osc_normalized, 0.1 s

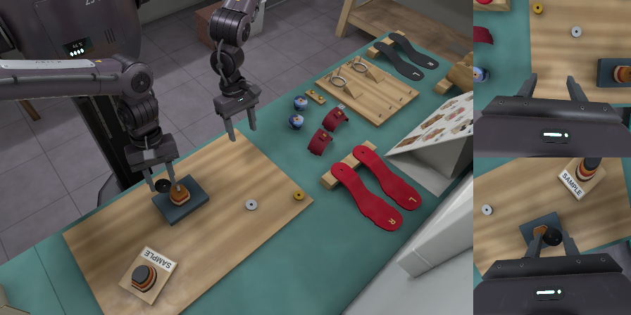R 436 -35 136, 29 -9 -95, -28 -96 1, 41. L 436 228 141, 36 -3 -93, -9 -100 0, 61. Base. Camera 852 -157 796, -44 39 -81, 64 77 2

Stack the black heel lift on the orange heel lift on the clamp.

[0.015, 0.045, -0.001, 0.001, -0.010, -0.228, 0.44, 0.000, 0.000, 0.000, 0.000, 0.000, 0.000, -0.10, 0.000, 0.000, 0.000]
